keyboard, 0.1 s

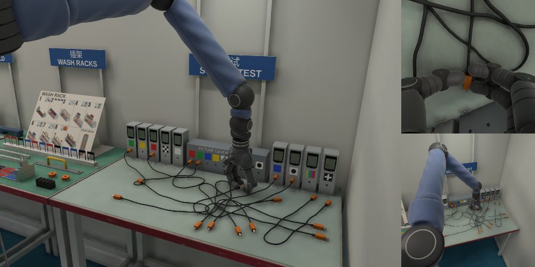R 159 539 1044, 6 99 11, -55 -6 84, 4, tips 0 -16 158, 15 9 159, -15 13 159. Base. Camera 543, 0 30 95, 100 -2 0

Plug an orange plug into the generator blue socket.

> a1 r8 x4
